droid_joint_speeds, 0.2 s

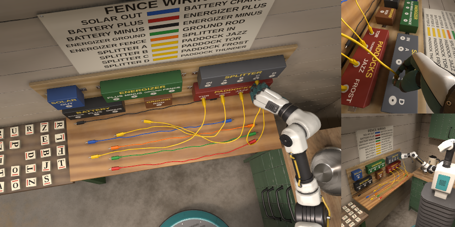R joints 30 43 96 63 -53 -78, 631 -424 247, 82 -28 -50, 41 90 16, 1, tips 14 36 124, 16 60 125, 7 45 62, -10 43 55, -22 42 51. Torso joints 428. Base. Camera 372 12 1293, 25 -9 -96, -35 -94 0

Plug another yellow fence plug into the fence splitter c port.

[0.07, -0.06, -0.08, -0.02, -0.03, -0.06, 1.00, 0.000, 0.000, 0.000, 0.000, 0.000, 0.000, 0.000, 0.000, 0.000, 0.000, 0.000, 0.000, 0.000, 0.000, 0.000, 0.000, 0.000, 0.000, 0.00]
